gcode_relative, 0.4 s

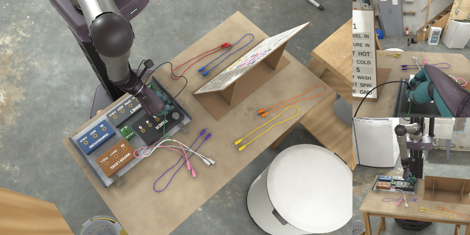R 411 21 76, 14 55 -83, 97 -24 0, 0, tips 13 36 124, 16 57 127, 6 44 68, -10 42 60, -22 40 54. Base. Camera 845 -233 1149, -33 21 -92, 63 77 -5

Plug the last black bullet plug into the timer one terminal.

G91 G1 X0.3 Y-0.5 Z-4.6
M100 (thumb) 0.0 4.2 -1.3
M100 (index) 0.7 -4.3 -1.6
M100 (middle) 0.0 0.9 -3.6
M100 (ring) 0.1 1.0 -2.5
M100 (little) -0.2 1.0 -2.2
